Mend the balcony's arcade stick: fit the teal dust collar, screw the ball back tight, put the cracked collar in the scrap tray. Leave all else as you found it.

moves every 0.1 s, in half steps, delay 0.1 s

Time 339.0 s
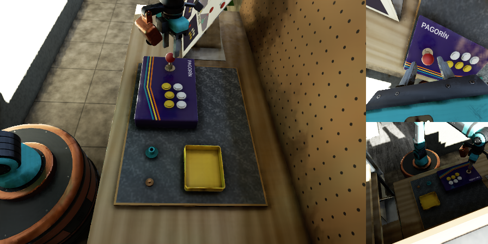C556 R498616400500600499559499419052

hold
hold
R498498499500500500500
hold
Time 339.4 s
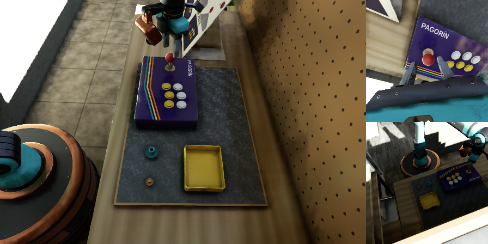C556 R498616401500600500558500418052

hold
R498496499
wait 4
R497496498
hold
hold
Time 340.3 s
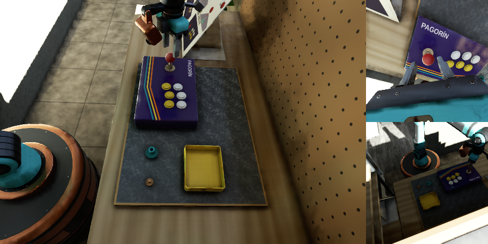C556 R498616400500600500558500418052

R496508495
R497522493
R496536492
R497542493
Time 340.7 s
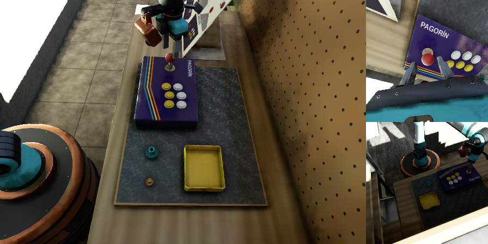C556 R498618400500600500558500418052

R496540495
R498532496
R498520499
hold
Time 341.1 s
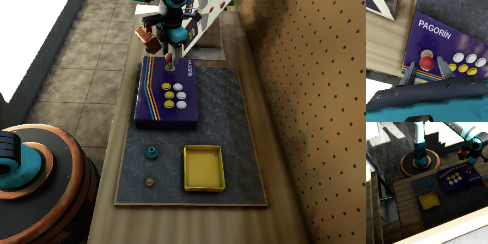C556 R498624399500600500558500418052

hold
R498498499500502500472
R498498499
hold
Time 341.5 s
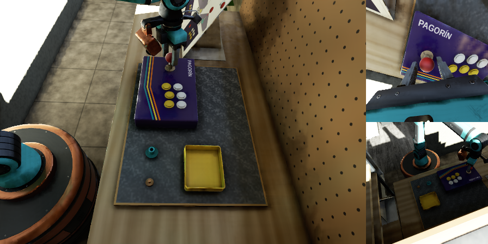C556 R498625399500600500558500418037

hold
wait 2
R498498499500454500500
R498498499500408500500
R498498499500364500500
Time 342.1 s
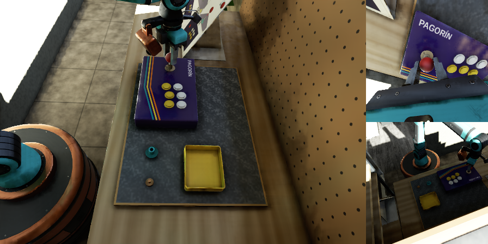C556 R498625399500600500563500423033

R499496499500344500500
R497496500500338500500
R497496499500338500500
R498496498500338500500
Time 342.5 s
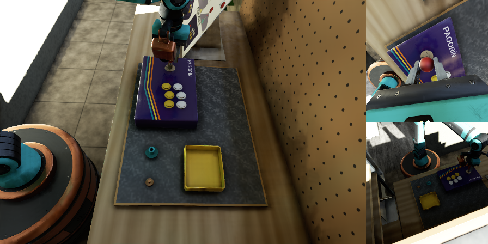C556 R498625399500600500599500489033

R498496500500338500500
R496496499500338500500
R496496498500338500500
R496496499502338501500
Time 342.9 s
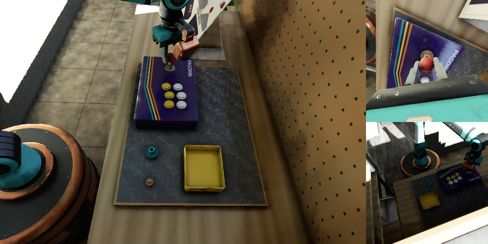C556 R498625399500600500575500566033

R496496498501338501500
R495496499501338502500
R496496499500338500500
R496496498500338500500
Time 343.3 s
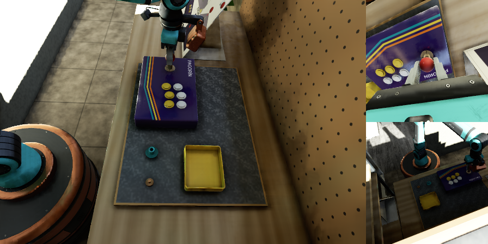C556 R498625399500600500501500600033

R496496498500338500500
R494496498499338502500
R495494497499338502500
R495494496499338502500
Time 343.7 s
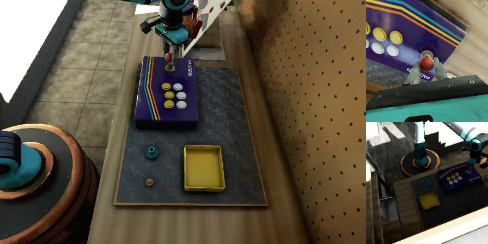C556 R498625400500600500427500568033

R496494498500338500500
R497494497500336500500
R497494497500336500500
R496494496500338500500
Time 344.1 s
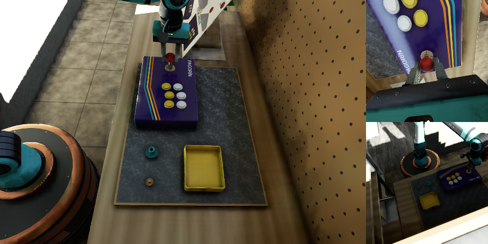C556 R498624400500600500400500491033

R496494497500338500500
R497494497500338500500
R498494496500338500500
R497494497500338500500
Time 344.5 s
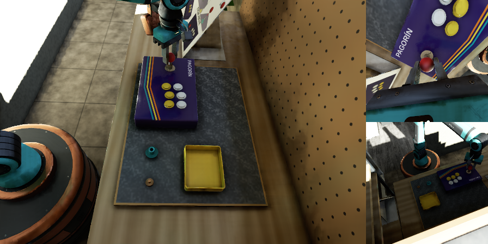C556 R498624399500600500440500420033

R498494497500346500500
R499494498500384500500
R498494498500430500500
R498494498
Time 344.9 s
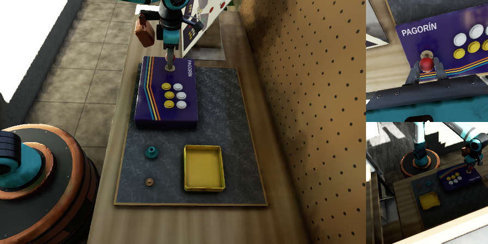C556 R498624399500600500510500401033

hold
hold
hold
R498494498500498500515
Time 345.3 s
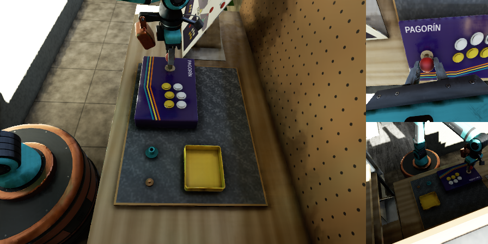C556 R498624399500600500518500402033

R498494498500500500511
hold
R500498500500500500500
R498498500500508500500
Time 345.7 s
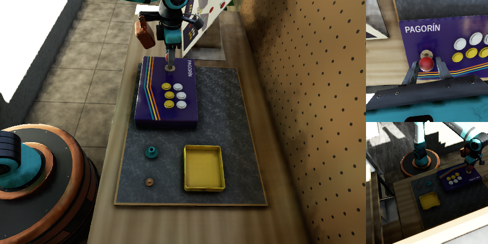C556 R498624399500600500518500402044

R498498500500546500500
R498498500500592500500
R498500500500630500500
R498500500500650500500
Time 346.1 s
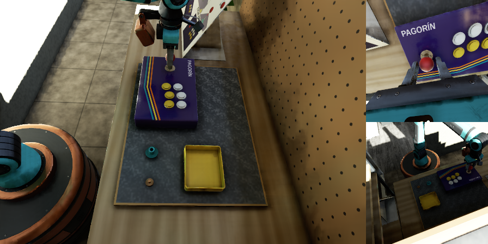C556 R498624399500600500502500400044

R498498498500658500500
R499498498499662498500
R499498498499662498500
R499498499500662500500
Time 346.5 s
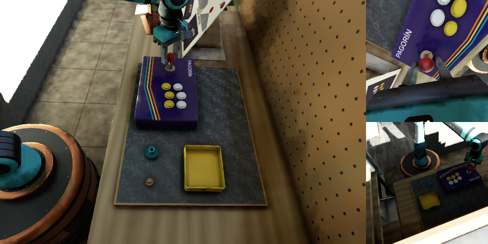C556 R498624399500600500424500436044

R498498499500662500500
R498498499500662500500
R498498500500662498500
R498498500500662498500
